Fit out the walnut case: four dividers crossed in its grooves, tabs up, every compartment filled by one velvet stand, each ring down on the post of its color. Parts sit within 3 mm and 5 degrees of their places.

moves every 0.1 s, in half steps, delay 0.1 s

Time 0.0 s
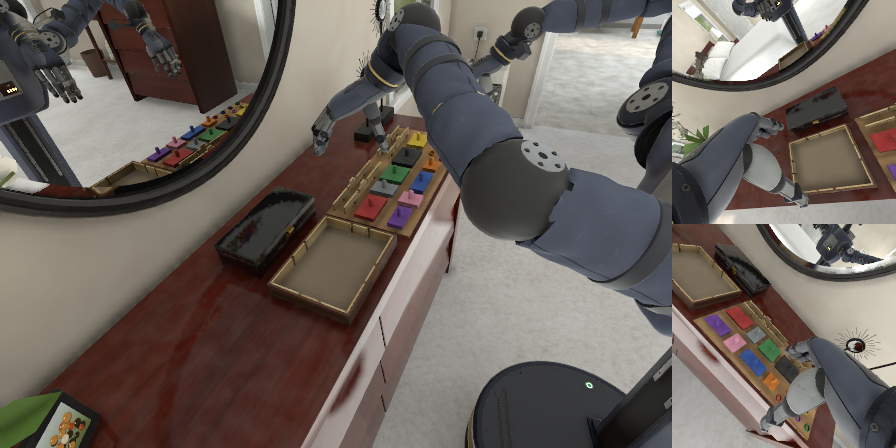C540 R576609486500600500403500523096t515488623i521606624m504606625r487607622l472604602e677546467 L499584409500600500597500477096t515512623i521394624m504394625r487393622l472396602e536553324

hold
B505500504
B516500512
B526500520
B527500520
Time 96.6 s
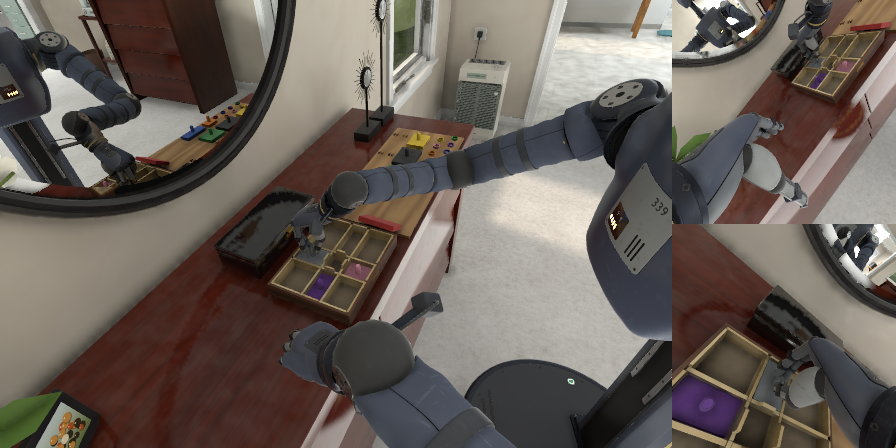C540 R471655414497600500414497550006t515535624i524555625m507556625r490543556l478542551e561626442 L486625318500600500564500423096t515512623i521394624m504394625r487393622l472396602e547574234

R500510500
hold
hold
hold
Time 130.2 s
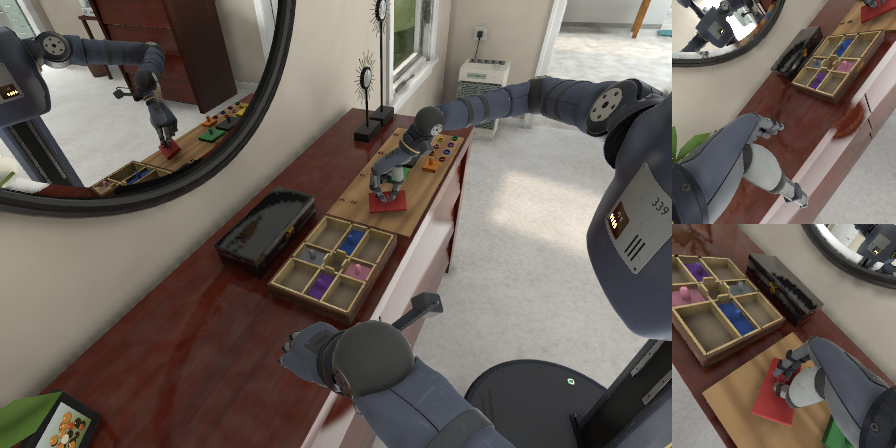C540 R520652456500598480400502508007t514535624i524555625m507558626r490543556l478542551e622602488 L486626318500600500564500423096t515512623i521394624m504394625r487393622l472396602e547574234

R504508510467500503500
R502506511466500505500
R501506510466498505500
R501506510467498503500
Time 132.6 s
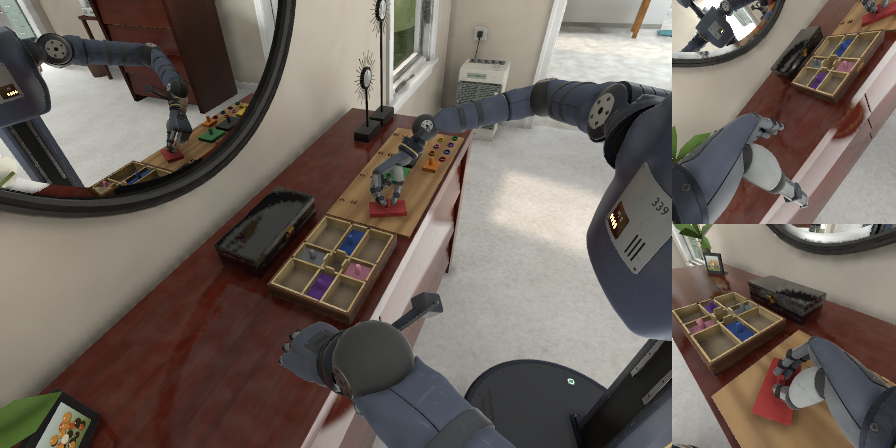C540 R521658459495583444400498506014t514531624i524558626m507561626r490543556l478542551e626605487 L486626318500600500564500423096t515512623i521394624m504394625r487393622l472396602e547574234

Rm500505500r501497504l501497504
Rr500498506l500499503
Rt501500500l500500502
Rl500500502
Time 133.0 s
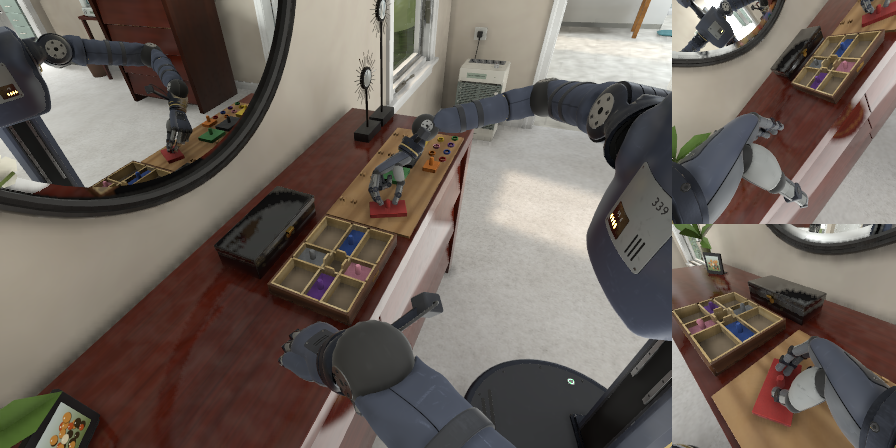C540 R521658459495583444400498506024t514527624i524566626m507567626r490540561l478540555e626605487 L486626318500600500564500423096t515512623i521394624m504394625r487393622l472396602e547574234

Rr500500502
R500498500r500500502l500500502
R500486500501500499500m500500499r500500502
R501472499503502497500r500500502l501500502
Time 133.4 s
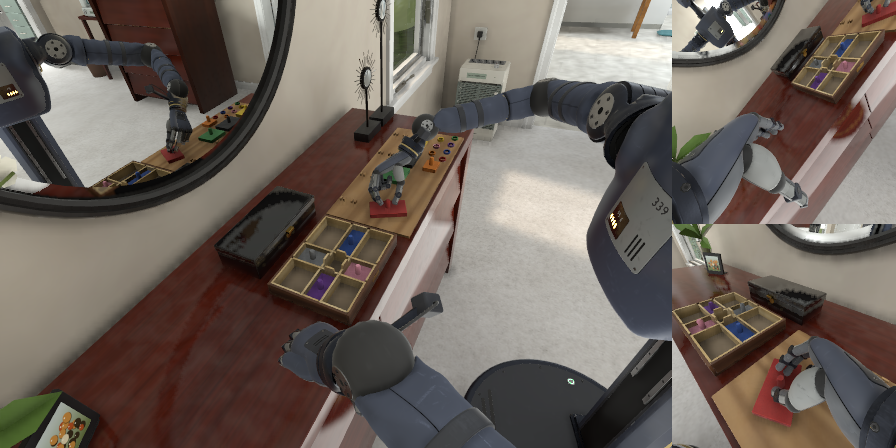C540 R521656459496583444400499506024t515528624i524566626m507567626r490540564l478540557e626604487 L486626318500600500564500423096t515512623i521394624m504394625r487393622l472396602e547574234

R501472499510510496500
R502480496516516493500
R502486496519520494500l500499501
R502490496520522492500t500501500i499499500
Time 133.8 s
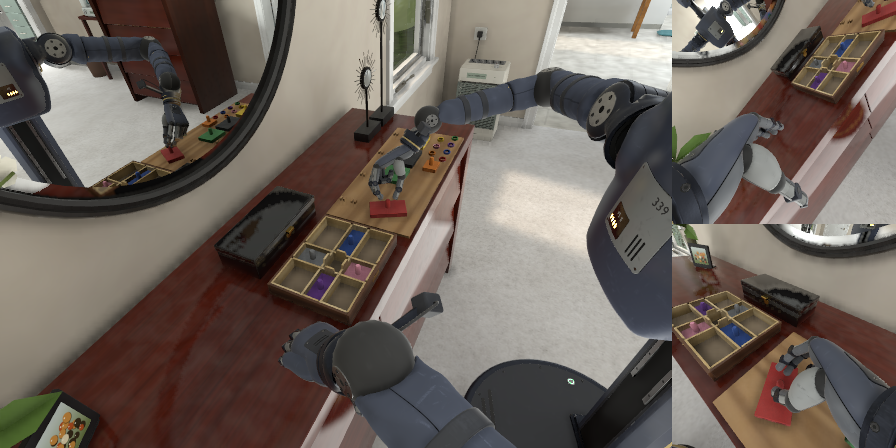C540 R521652459494588454401502516024t515528624i524566626m507567625r490540566l479539559e627597488 L486626318500600500564500423096t515512623i521394624m504394625r487393622l472396602e547574234

R502490496522522491500t500505499i499497499m500498500
R500490494524524491500t500501500i500499500
R500492494527526491500t500504500i500498500
R499492496527526491500t500498500i500501500
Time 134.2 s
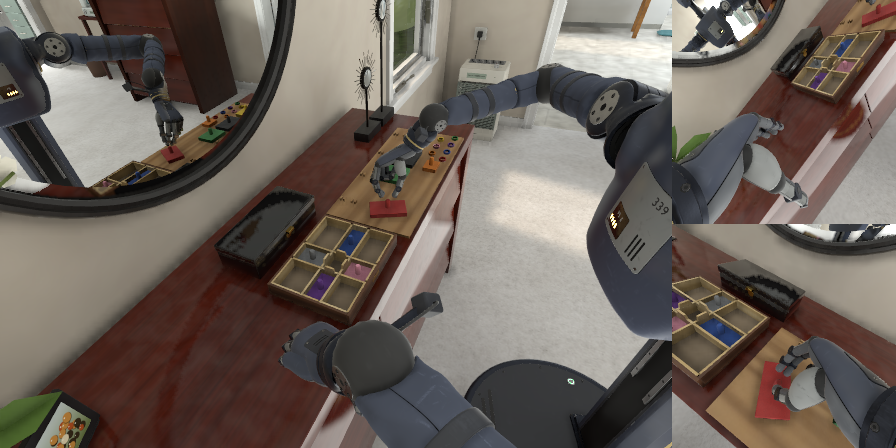C540 R522650459493596472406504534020t515530624i524565625m507565625r490540566l478539559e625598488 L486626318500600500564500423096t515512623i521394624m504394625r487393622l472396602e547574235

R499492496526528490500
R499492496526528490500t500498500i500501500
R499494496524524491500
R499496496522520491500
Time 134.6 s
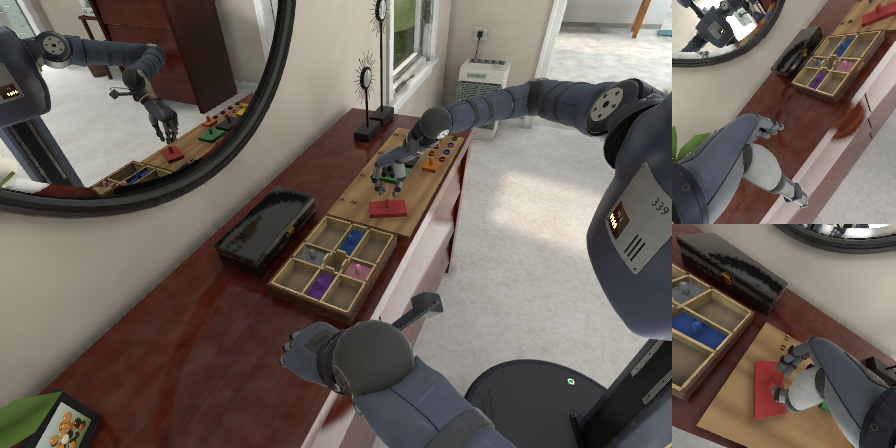C540 R521649459496600491415501553021t515529624i524565625m507565625r490540566l478539559e617606486 L486626318500600500564500423096t515512623i521394624m504394625r487393622l472396602e547574235

R500498497516514493500
R500496497510508496500
hold
R501500499501502499500
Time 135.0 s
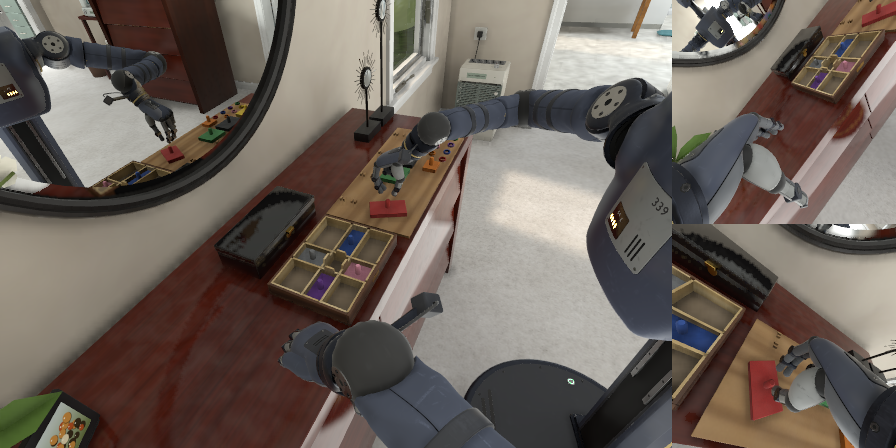C540 R521648458499600499419500559021t515529624i524565625m507565625r490540566l478539559e612610484 L486626318500600500564500423096t515512623i521394624m504394625r487393622l472396602e547574234

hold
hold
R499520501
R499538501501498499500
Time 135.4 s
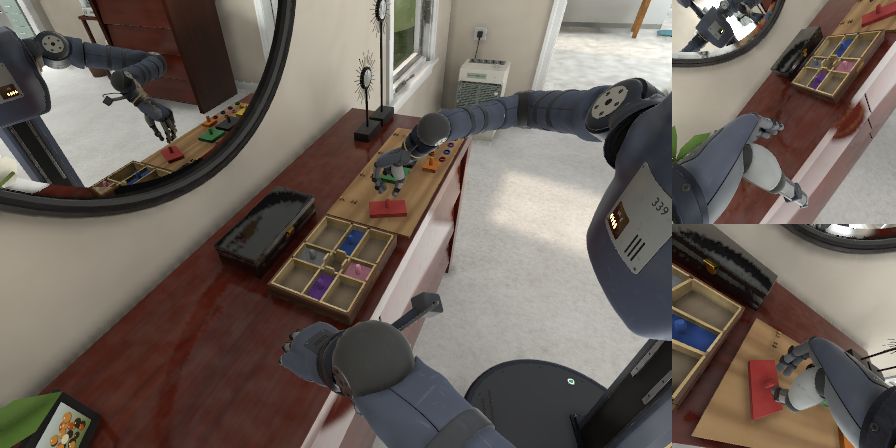C540 R521650459499600500420500559021t515529624i524565625m507565625r490540566l478539559e612611484 L486626318500600500564500423096t515512623i521394624m504394625r487393622l472396602e547574234

R499542501
R499532501
R501518499
hold
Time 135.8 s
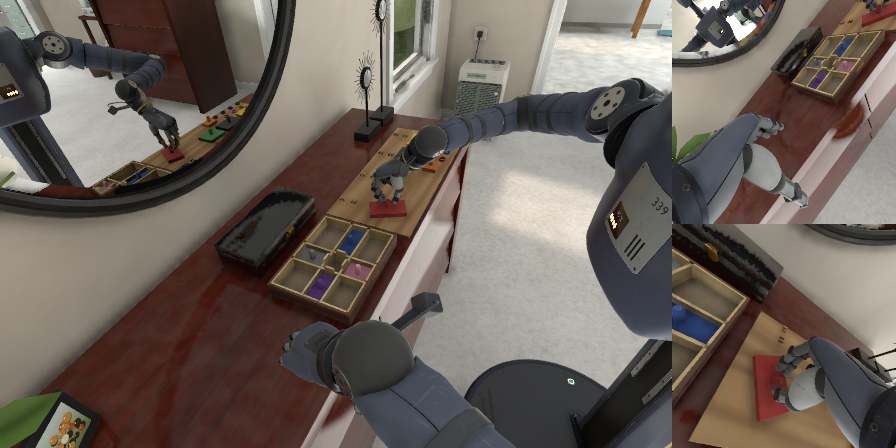C540 R521657459500600500419500559021t515529624i524565625m507565625r490540566l478539559e613613483 L486626318500600500564500423096t515512623i521394624m504394625r487393622l472396602e547574234

R500500500
Rt500504500i500496500m500497500
Rt500505500i500495500m500496500
Ri500495500m500496500
Rt500504500i500495500m500496500
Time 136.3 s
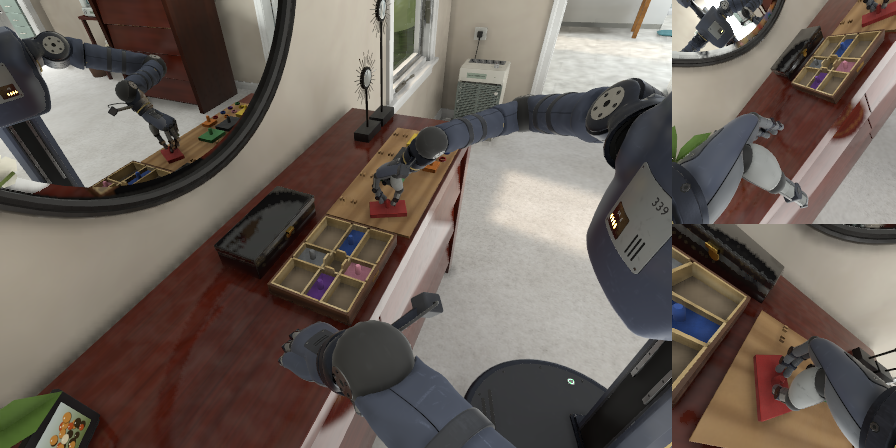C540 R521657459500600500419500559014t515533624i524561625m507562625r490540566l478539559e613613483 L486626318500600500564500423096t515512623i521394624m504394625r487393622l472396602e547574234

Rt500504500i500495500m500496500
Rt500504500i500495500m500495500
Rt500499500i500500499m500495500
Rt500503499i500498499m500499500
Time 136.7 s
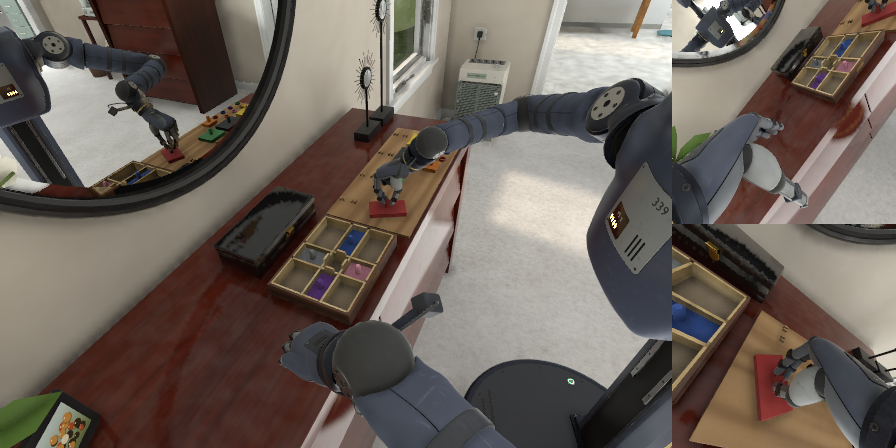C540 R521657459500600500419500559008t515534625i524557626m507557626r490540566l478539559e613613483 L486626318500600500564500423096t515512623i521394624m504394625r487393622l472396602e547574234

Rt501509497i499496498m499499498r500500499l501500499
Rt501511497i499495499m499499498r500500497l501501497
Rt501509497m500497498
Rm500497499r500500497l501500497
